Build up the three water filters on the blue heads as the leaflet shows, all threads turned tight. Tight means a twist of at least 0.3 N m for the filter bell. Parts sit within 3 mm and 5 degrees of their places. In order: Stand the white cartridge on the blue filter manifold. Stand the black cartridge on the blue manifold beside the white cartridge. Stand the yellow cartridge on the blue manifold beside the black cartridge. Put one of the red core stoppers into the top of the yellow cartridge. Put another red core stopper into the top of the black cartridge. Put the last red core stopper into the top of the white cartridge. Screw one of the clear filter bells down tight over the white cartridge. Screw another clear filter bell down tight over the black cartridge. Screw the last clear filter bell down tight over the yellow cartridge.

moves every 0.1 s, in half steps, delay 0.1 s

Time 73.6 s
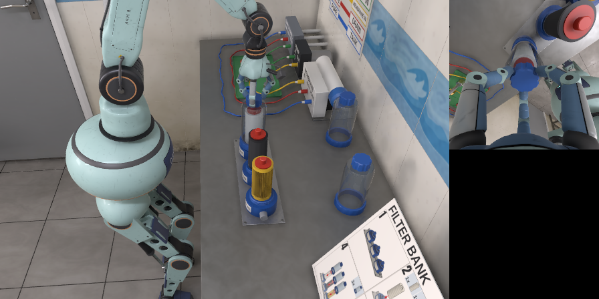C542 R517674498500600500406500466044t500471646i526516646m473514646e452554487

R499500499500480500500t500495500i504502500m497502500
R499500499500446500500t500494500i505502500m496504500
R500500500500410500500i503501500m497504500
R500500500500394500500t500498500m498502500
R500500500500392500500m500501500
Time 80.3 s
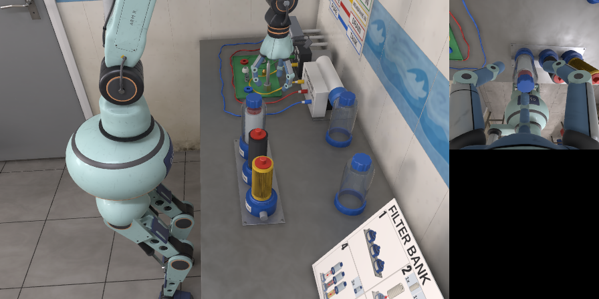C542 R535661501499600498467498406074t500455646i539521647m461524646e460557488

R602504521499406499500
R602508521500406497500
R602512521500406497500
R601516519499406496500
R601520519499406496500
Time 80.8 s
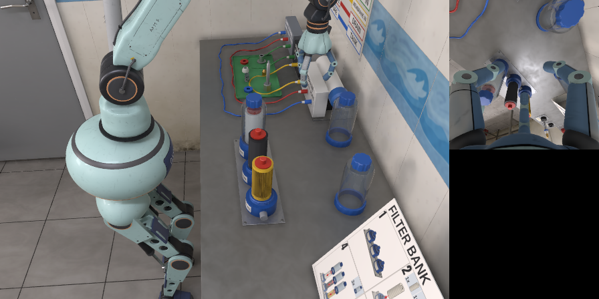C542 R566662507502600496561496421074t500455646i539522647m461523646e486574494

R600526521500408497500
R595534519502406496500
R583540514502406496500
R563542510500410494500
R536538507500430494500
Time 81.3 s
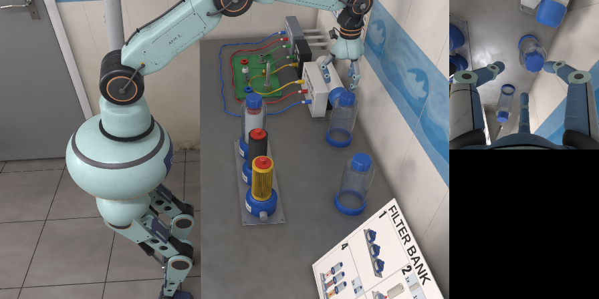C542 R591671511505600499600495497074t500455646i539522647m461523646e503597497

R515530502502454496500
R504518499502478496500
hold
R500500500500500500500
hold
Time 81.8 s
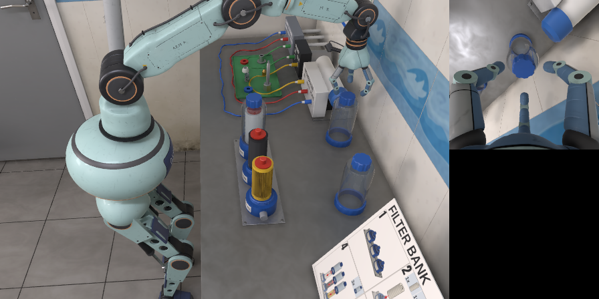C542 R594677512508600502596492526074t500455646i539522647m461523646e505599497

hold
hold
R500512503t500505500i496498500m504497500
R498524504
R498530504t500505500i496498500
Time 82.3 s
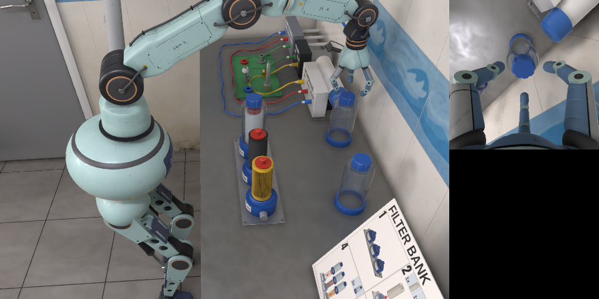C542 R594679512508600502596492526070t500457647i537521647m463522646e505600497

R500528503t500505500i496498500m504498500
R500524500t500505500i496498500m504498500
R500518500t500505500i496497500m504498500
R500512500t500505500i496497500m504498500
R500508500t500505500i496497500m504498500
